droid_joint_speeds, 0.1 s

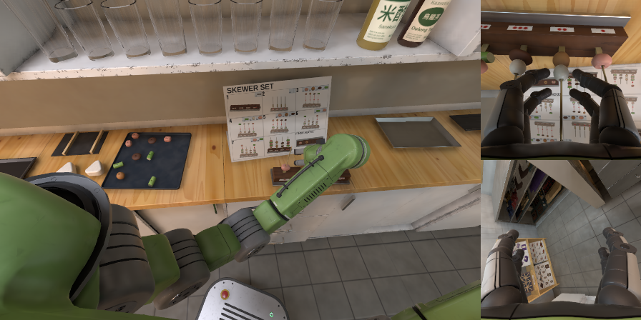R joints 47 -18 56 83 86 128 -12, 215 -616 100, -44 -61 -66, -1 74 -67, 126, tips 18 -74 147, 18 74 147, -18 74 147, -18 -74 147. L joints -39 20 32 72 103 129 91, 594 -55 113, 53 21 -82, -36 93 0, 34, tips 18 25 147, 18 -25 147, -18 -23 146, -18 23 146. Torso joints 677. Base. Head 19 52. Camera 104 23 667, 58 21 -79, 33 -94 0

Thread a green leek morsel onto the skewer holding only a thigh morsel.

[0.00, 0.00, 0.00, 0.00, 0.00, 0.00, 0.00, 0.00, 0.000, 0.000, 0.000, 0.000, 0.000, 0.000, 0.000, 0.000, 0.000, 0.000, 0.000, 0.000, -0.30, -0.31, 0.32, 0.16, -0.52, 0.47, -0.18, 0.69, 0.000, 0.035, 0.000, 0.000, -0.044, -0.001, 0.000, -0.040, 0.001, 0.000, 0.040, 0.002, 0.000, 0.000, 0.000, 0.00, 0.00, 0.00]
